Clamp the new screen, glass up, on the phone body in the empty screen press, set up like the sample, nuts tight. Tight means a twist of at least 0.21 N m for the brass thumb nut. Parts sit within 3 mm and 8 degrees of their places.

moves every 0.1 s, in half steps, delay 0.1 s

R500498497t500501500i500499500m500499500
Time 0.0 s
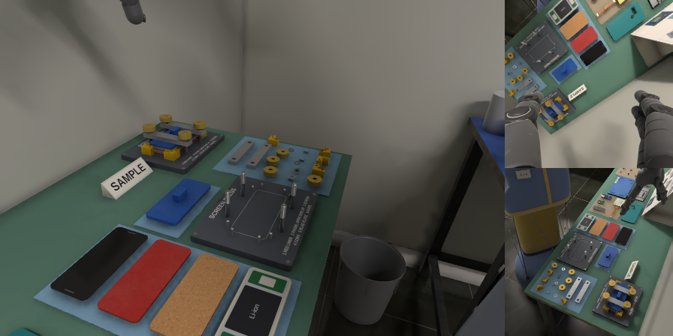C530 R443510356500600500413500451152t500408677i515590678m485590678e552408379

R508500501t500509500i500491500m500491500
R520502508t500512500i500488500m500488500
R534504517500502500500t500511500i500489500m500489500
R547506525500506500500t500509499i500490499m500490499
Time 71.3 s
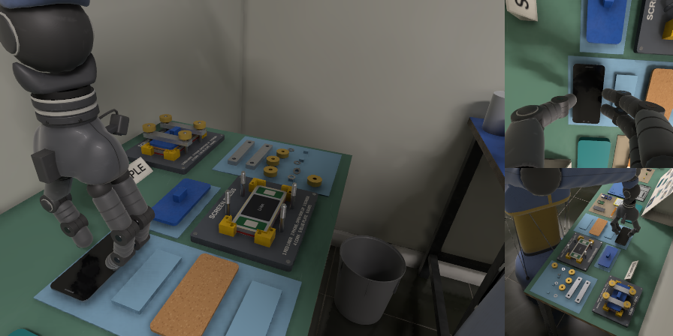C530 R454579331500600500594500465043t500467677i515532678m485532678e531455396

R502508499
R502508499
R502508499
R500508497
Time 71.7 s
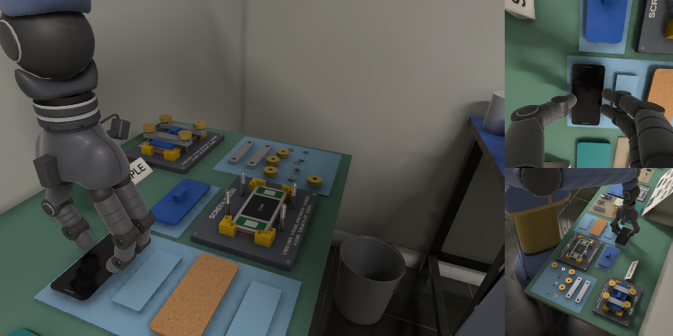C530 R454581331500600500594500465042t500467677i515532678m485532678e531456396

R500506497
R502504499
hold
R502498499
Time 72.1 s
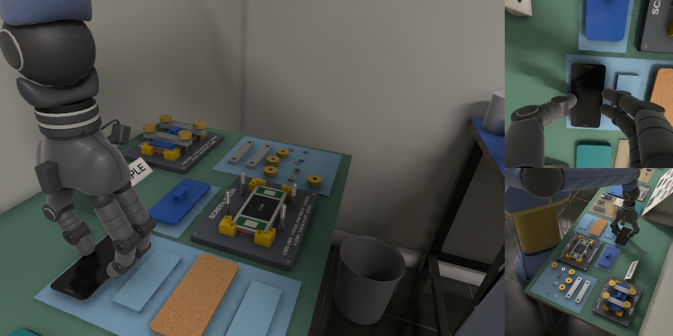C530 R454582331500600500594500465042t500467677i515532678m485532678e531457396

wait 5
Rt500505500i500496500m500495500
hold
Ri500496500m500496500
Rt500507498i500496499m500495499
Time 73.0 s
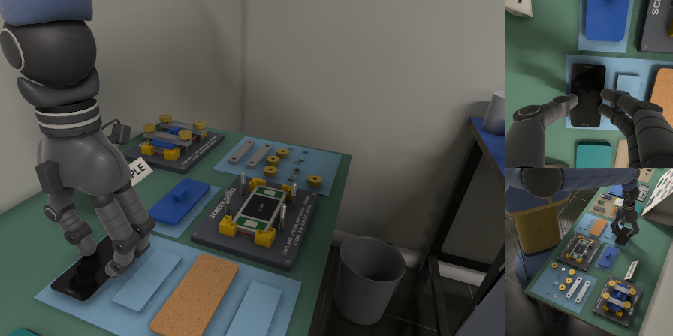C530 R454582331500600500594500465036t500470677i515528678m485528678e531457396

Rt500516495i500490497m500489497
Rt500520493i500487496m500485495
R502496499t500517494i500489497m500488496
R503488500t500515495i500491497m500489497
R510476503t500513496i500492498m500491497
R523466511t500512496i500493498
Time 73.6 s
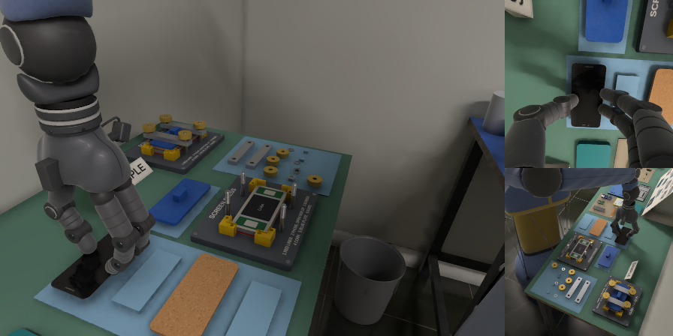C530 R455580331500600500594500465036t500470677i515528678m485528678e532455396

R540460518t500511497m500492498
R558460530t500510497
R574462538
R590460547i500494498
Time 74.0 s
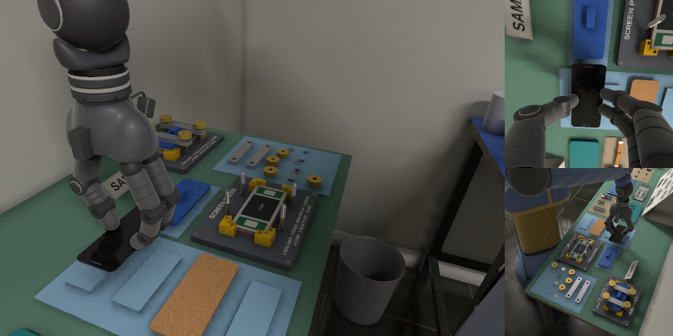C530 R466572337499600501594501465036t500470677i515528678m485528678e543450405

R600458554m500493498e594466563
R607456557e606462562
R609456557
R608460555
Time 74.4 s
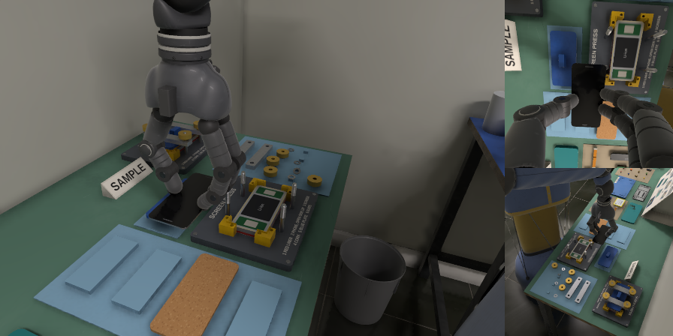C530 R489564349499600501594501465036t500470677i515529678m485529678e564442418

R603468555
R586504545e585502543
R564540535e553524536
R536558519e520538528
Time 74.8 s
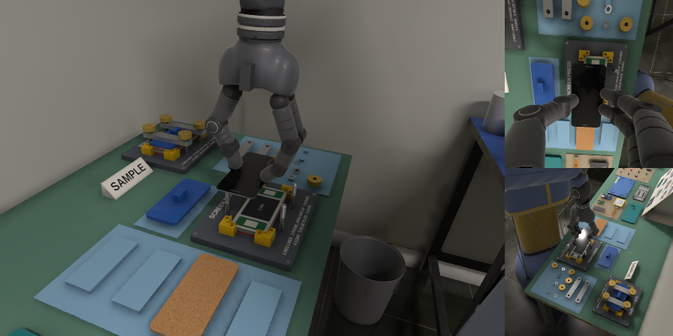C530 R507564359499600500594501465036t500470677i515529678m485529678e583442427

R515558507
R504548499
R503532498
R500514497
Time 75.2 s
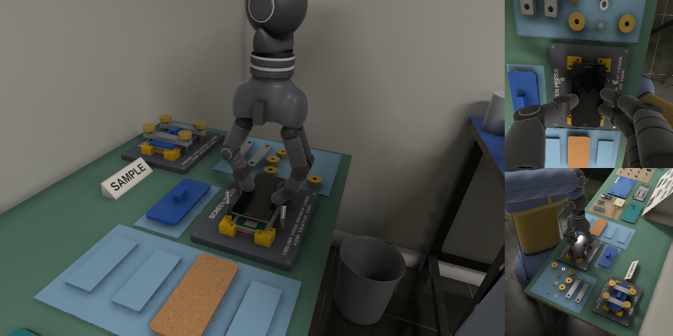C530 R510575361500600500594500465036t500470677i515529678m485529678e581449430

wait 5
R498498497
hold
hold
hold
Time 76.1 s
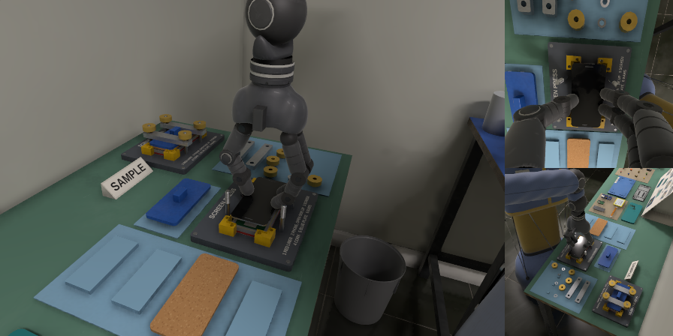C530 R509575360500600500594500465036t500470677i515529678m485529678e581450430

R499500498
R499504498
R498506497
R498506497
R499506498
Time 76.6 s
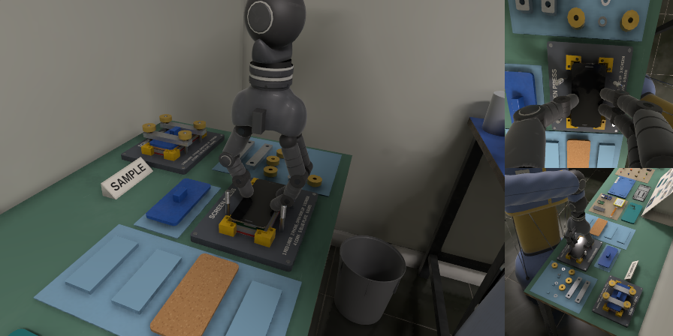C530 R509577360500600500594500465036t500470677i515529678m485529678e580451430

R500506497
R500506497
R499506498
R499506498
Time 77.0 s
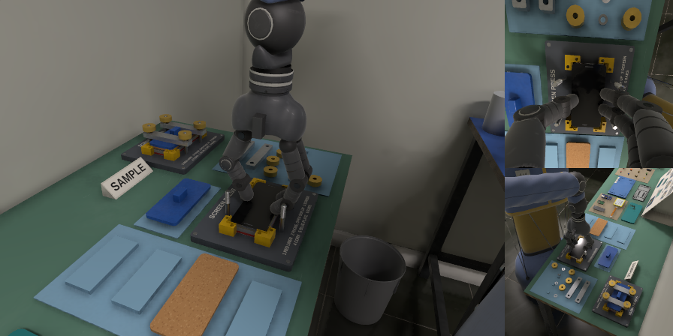C530 R509578361500600500594500465036t500470677i515529678m485529678e580452430

R499506496
R499504496
R499498498
hold
hold
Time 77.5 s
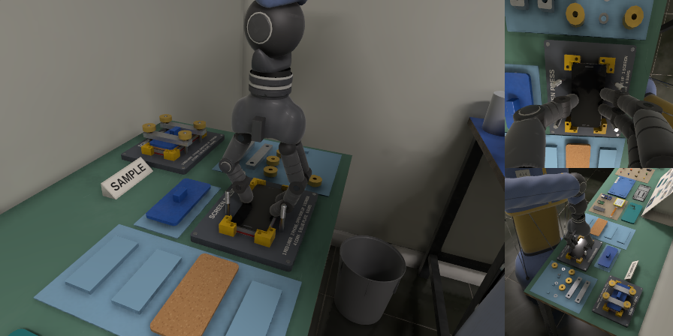C530 R509579361500600500594500465036t500470677i515529678m485529678e580453430

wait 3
R499500496i500493498m500492498
Rt500507498i500495499m500495499
Rt500501499i500500499m500500499
R500496497t500497500i500503500m500503500
R500488497t500496500i500504500m500504500
R500476497
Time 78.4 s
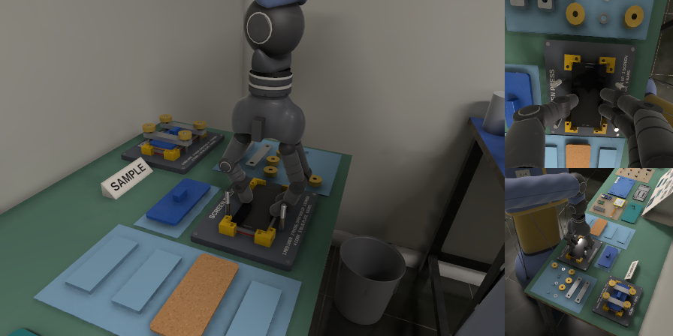C530 R509579360500600500594500465038t500469676i515530677m485530678e580453430

R499462496
R497450492
R490438480
R482436464
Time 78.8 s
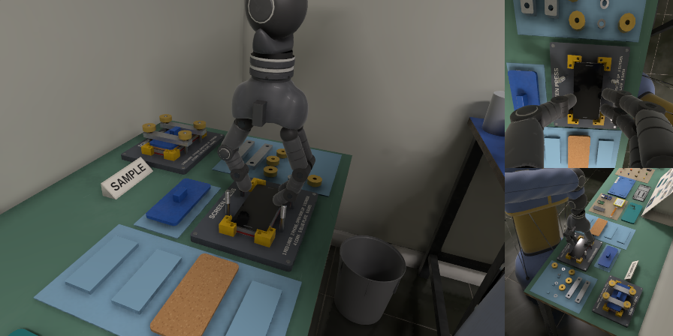C530 R509570359500600500594500465043t500467676i515532677m485532678e581446428

R469466436e451474466
R459504411e415498457
R452530399e398520453
R452542399
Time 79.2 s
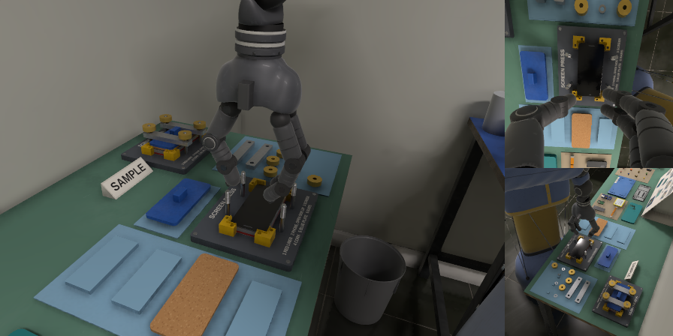C530 R503565348500600501594500465043t500467676i515532678m485532678e571443422

R458542407
R462538416
R469530429
R474526440
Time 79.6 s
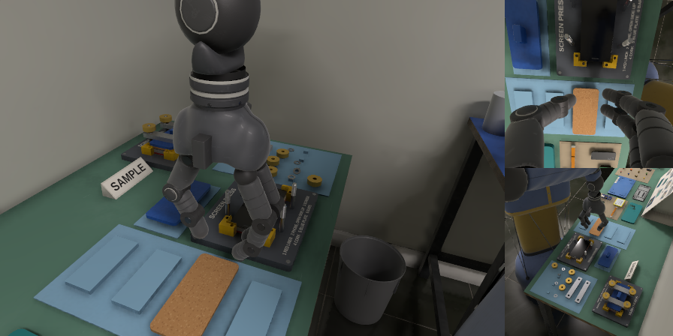C530 R494574328500600501594500465043t500467676i515532678m485532678e550449410

R480520455
R487514468
R493506480
hold
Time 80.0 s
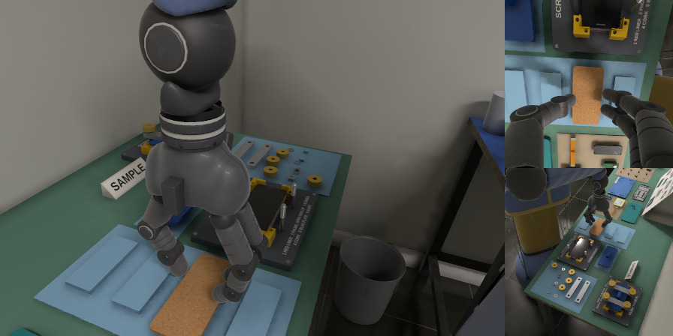C530 R489579318500600501594500465043t500467676i515532678m485532678e539454403

hold
hold
hold
hold
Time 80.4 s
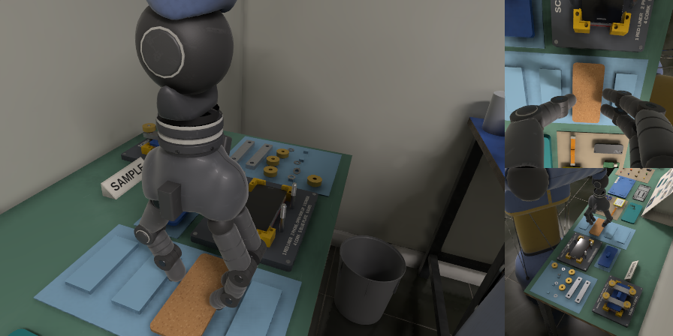C530 R489579317500600501594500465043t500467676i515532678m485532678e539454403

R502500499
hold
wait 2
R500500500t500502500m500499500
R500504500t500505499i500497500m500497499
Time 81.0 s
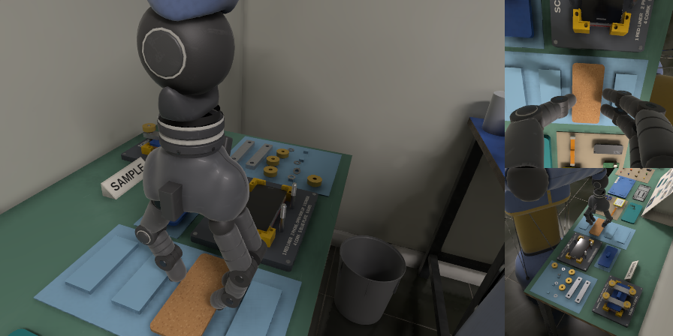C530 R489579317500600501594500465043t500467676i515532678m485532678e539454404

R500508500t500501500i500500501m500499500
R500510497t500499500i500499500
R500508497e498504501
R500506497e499500498
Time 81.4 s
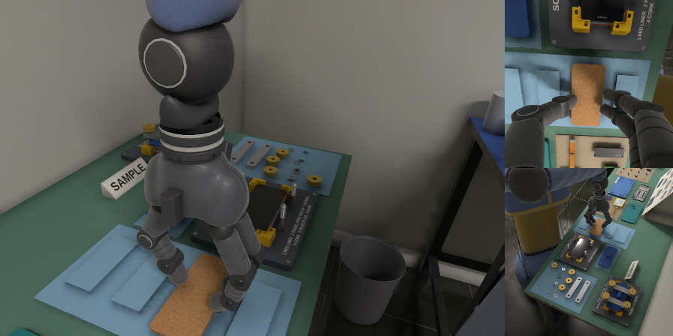C530 R489581318500600500594500465041t500468676i515531678m485531678e539455404

R500506497
R500506497
hold
R502498499
Rt500499501
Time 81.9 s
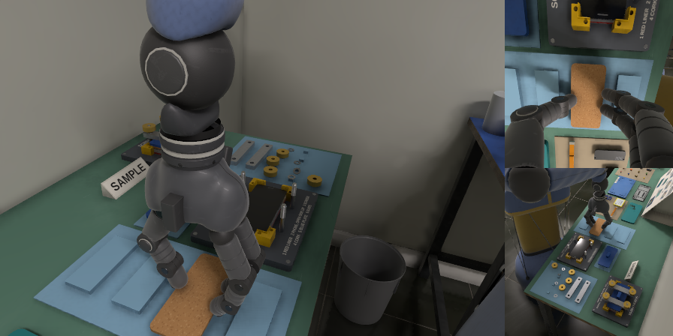C530 R489582318500600501594501465041t500468676i515531678m485531678e538455403

hold
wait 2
R499500498
Rt500501500i500501500
Rt500506499i500497500m500496500
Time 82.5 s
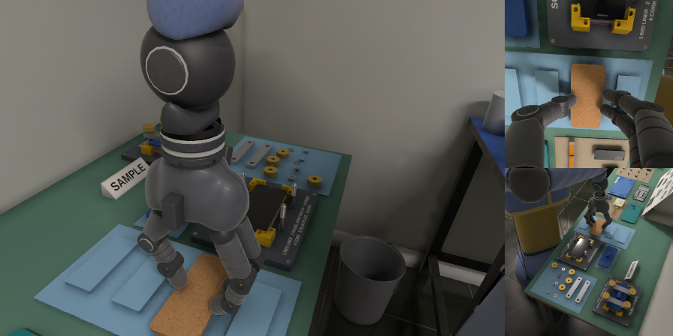C530 R489582318500600501594500465041t500468677i515531678m485531678e538455403

Rt500506498m500496499
Rt500507498i500495499m500495499
R502494499t500506498i500496499m500495499
R503486505t500507498i500495499m500495499
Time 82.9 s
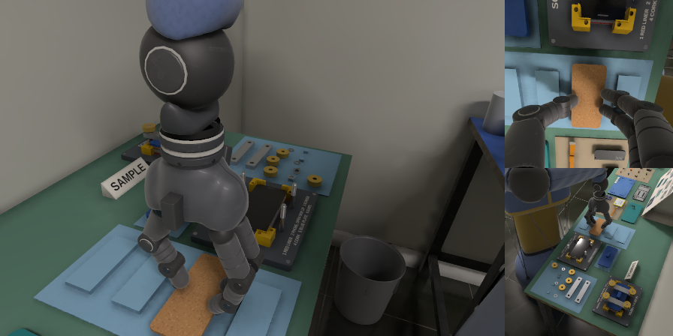C530 R489582318500600501594500465036t500471676i515529678m485529678e538455403

R508476514t500508498m500494499
R515468528i500494499
R521464544t500509497i500493498m500493498
R530460560t500510497m500492498
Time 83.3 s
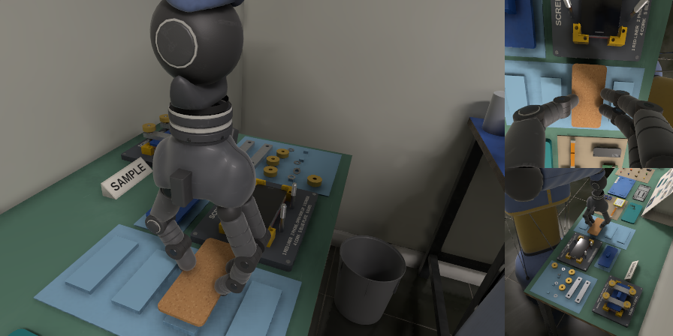C530 R492576324500600501594500465036t500471676i515529678m485529678e546451408

R535454573t500511497i500492498
R541448586i500491498m500491498
R544446594t500512496m500490497e610462554
R545446598t500513496i500490497e616462550
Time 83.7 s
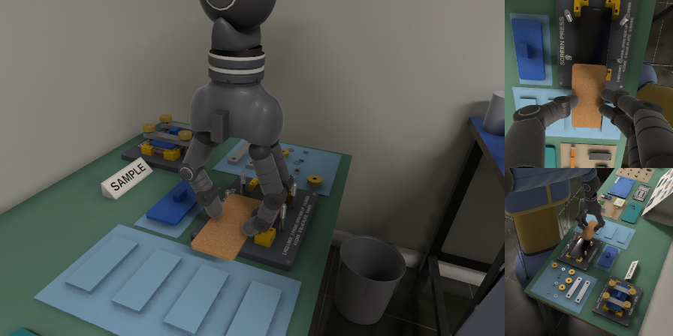C530 R499567339499600500594501465036t500471676i515529678m485529678e560446417

R543464592m500489497
R536504578m500490497
R525538553
R513556528t500512496
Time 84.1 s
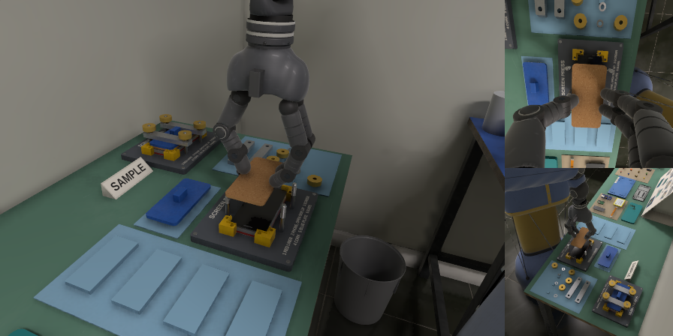C530 R509565359500600500594500465036t500471676i515529678m485529678e583444428

R504554509
R500542500i500491497
R500526497
R500512497
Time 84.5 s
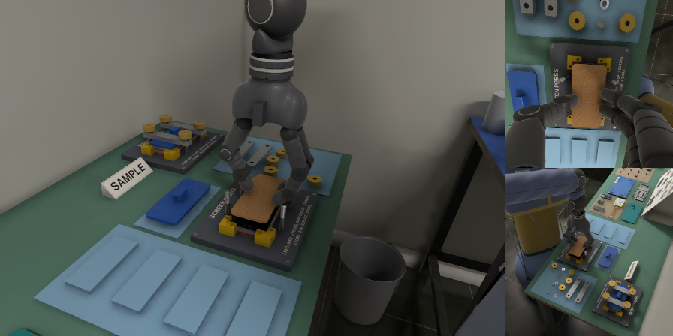C530 R509575360500600500594500465036t500471676i515529678m485529678e581451430

Re503496500
hold
hold
R499500498
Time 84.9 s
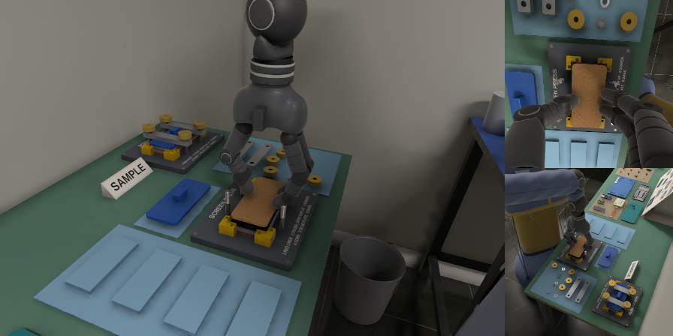C530 R509575360500600500594500465036t500471676i515529678m485529678e581450430

R498502501
R498506501499500498500
R499506498
R499506498
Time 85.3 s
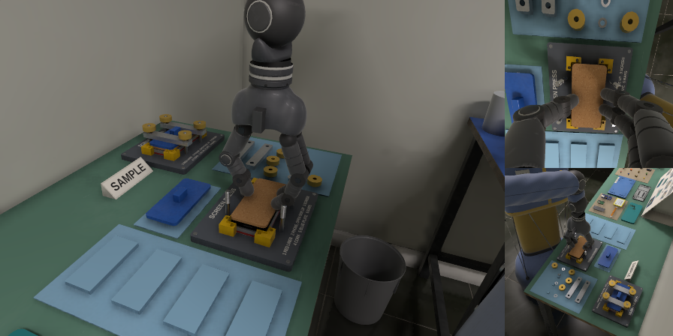C530 R509577361501600500594499465036t500471676i515529678m485529678e581452430

R499506498
R500508497
R499508496
hold
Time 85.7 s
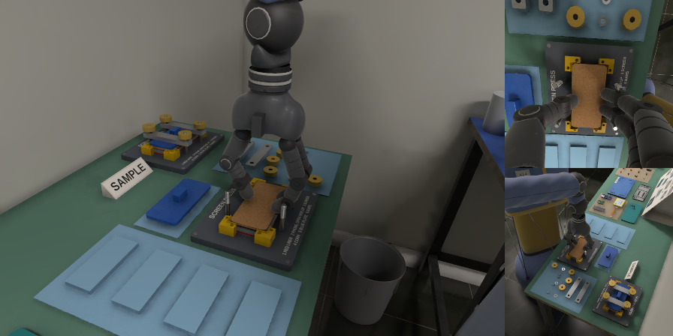C530 R509578361501600500594499465036t500471676i515529678m485529678e580453431

R499498498t500514496i500490497
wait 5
Rt500513496
R500500497t500508498i500494499m500494499
Rt500500499i500500499m500500499
R498496497t500495500i500503500m500503500
R496488498i500504500m500504500
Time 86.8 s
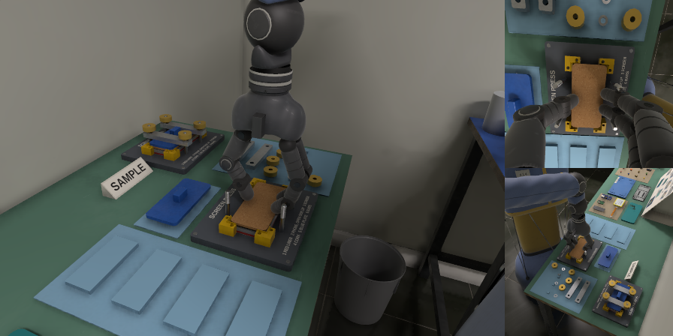C530 R509578361500600500594500465036t500471676i515529678m485529678e580453431

R492480499t500495501
R481470501t500498501i500502501
R466464504
R446464507
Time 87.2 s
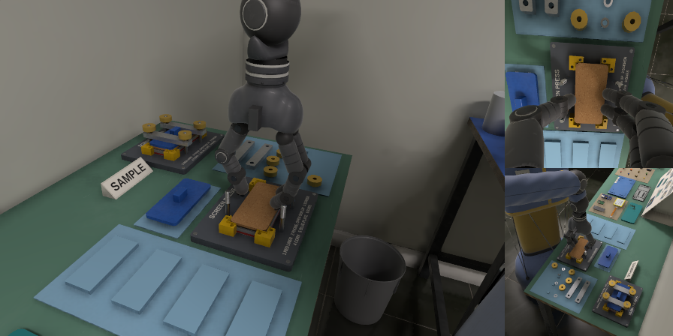C530 R507575361501600500594499465044t500466677i515533678m485533678e580451430

R428466509
R413466513501500502500
R406468516e455482468
R403480515
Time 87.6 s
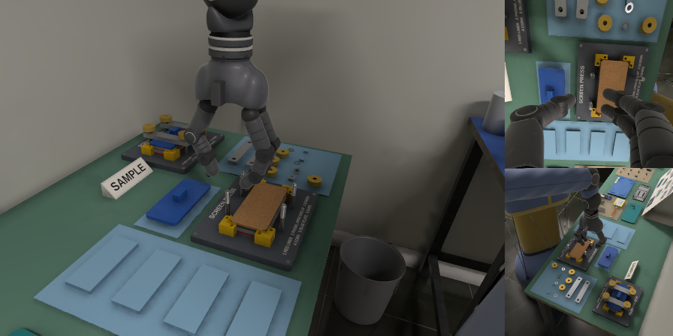C530 R493567364501600500594499465045t500466677i515533678m485533678e574447425

R412498514
R438526510
R463544504
R484546499502500503500
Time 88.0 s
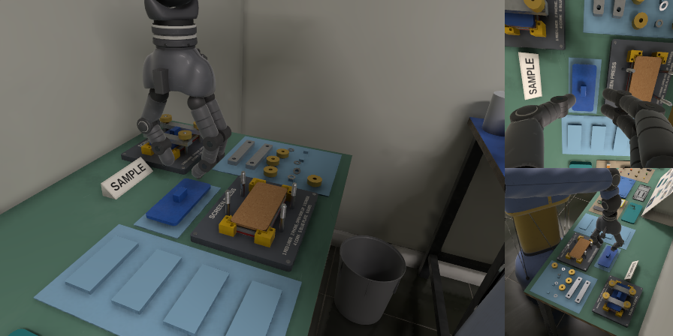C530 R475567367501600500593499465045t500466677i515533678m485533678e563447419

R494536499
R500518497
R500504497
hold
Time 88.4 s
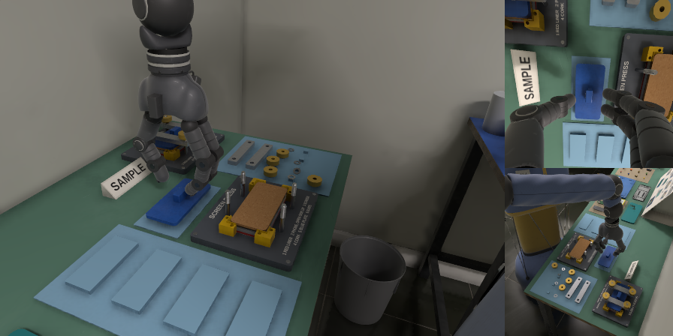C530 R473575368500600500594500465045t500466677i515533678m485533678e560453420

hold
R500506497t500506500i500494500m500496501
R499514496
R499518496t500506500m500495500
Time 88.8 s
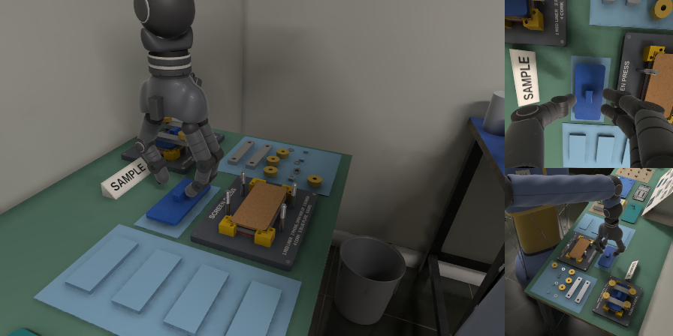C530 R473576368499600501594501465040t500468677i515531678m485532678e560453420

R500518497t500505500i500494500m500494500
R500516497t500503499i500498499m500497499
R499512498t500510497i500492498m500492498
Rt500503499i500498499m500497499
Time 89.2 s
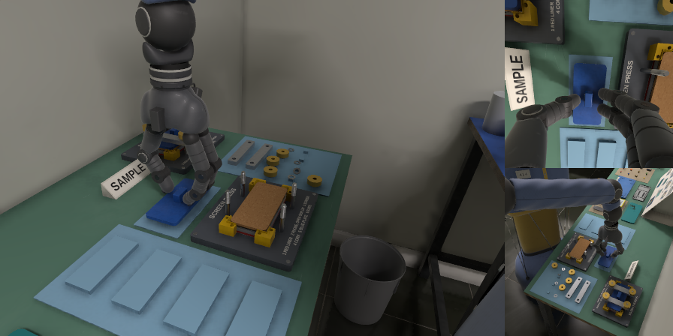C530 R473580367500600500594501465027t500475676i515524678m485525678e559456421

Rt500508498i500494499m500494499
Rt500496502i500501501m500501501
Rm500501501
Rt500500502i500499501m500498501
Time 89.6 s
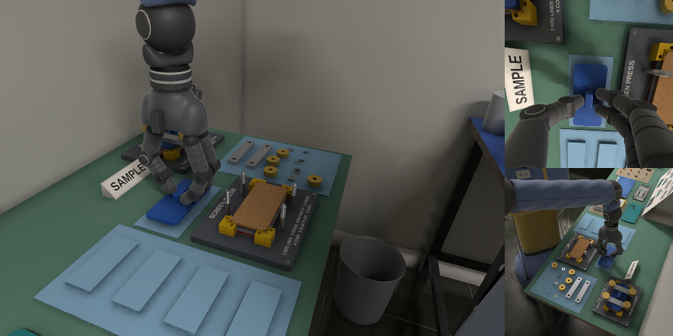C530 R473580367500600501594501465020t500479676i515521677m485522677e559456421

Rt500504500i500496500m500496500
Rt500505500m500495500
Rt500506500i500495500m500495500
Rt500505500i500496500m500495500
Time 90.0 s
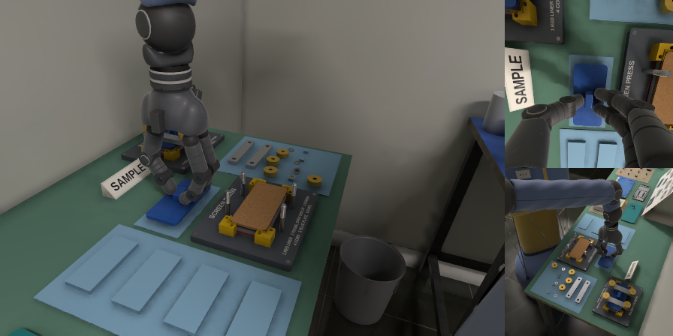C530 R473580368499600501594501465014t500481677i515518678m485518678e559456421

Rt500505500i500496500m500495500
Rt500501499i500499500m500499500
R500500497t500506497i500496498m500496498
Rt500511495i500493497m500492497
